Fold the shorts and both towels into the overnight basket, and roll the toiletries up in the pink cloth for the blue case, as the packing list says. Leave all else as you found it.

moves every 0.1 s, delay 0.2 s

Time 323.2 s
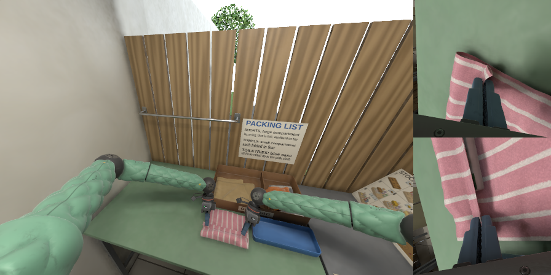C527 R551698357460581458521553582002e659602301 L504699368497584446521553582002e397595366

R501500500501500499500
L499499499
hold
hold
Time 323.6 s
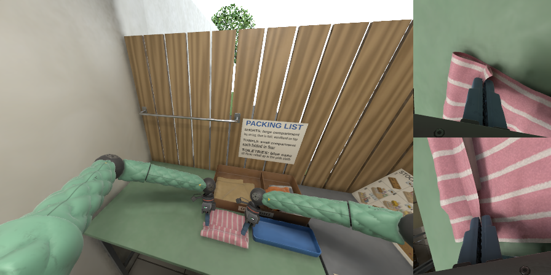C527 R551699357461582458521552583002e658602302 L504700369497585448521552583002e397595366

hold
R501499500500500499516 L500499501501500500516
R501499501501500499500 L500499502502500500500
R501498503 L500498503502500500500
R501498503502500499500 L501498503502500500500
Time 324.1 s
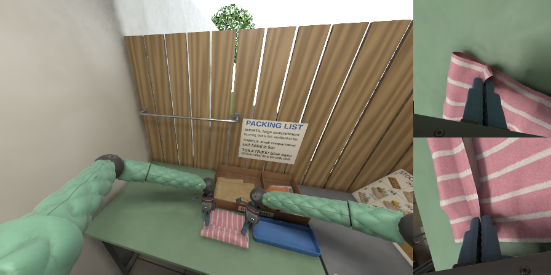C527 R551699357462583459521551583006e658602302 L504700369498586448521551583006e397595366

R501498503 L502498503
R501498502502500500500 L501498502502500500500
L501498501
hold
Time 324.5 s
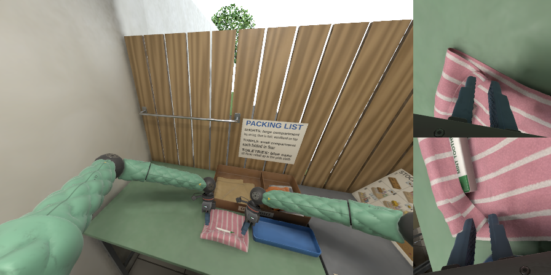C527 R552699359462584461522549584018e658601302 L504700371498587450521549585018e397595366

hold
hold
R501492504503500499500e497495506 L500493503503500498500
R503486509507500498504 L501487507506500497504
R504482510509500498500 L501482510509500497500
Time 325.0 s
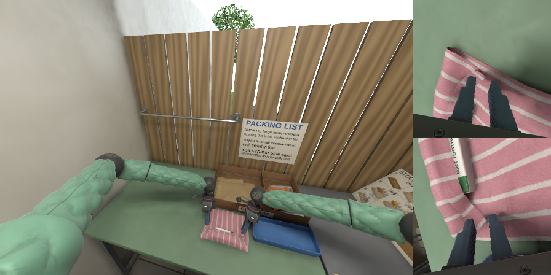C527 R552699359462584461522549585018e658601302 L504699371498587451521548585018e397594367

R502483507510500497511 L500482510510501498508e497487502
R500483504510500496500 L498480511509502498500e496485502
R498485499508499495507 L495479512508502498505
R494486496507499494500 L489479512507502498500
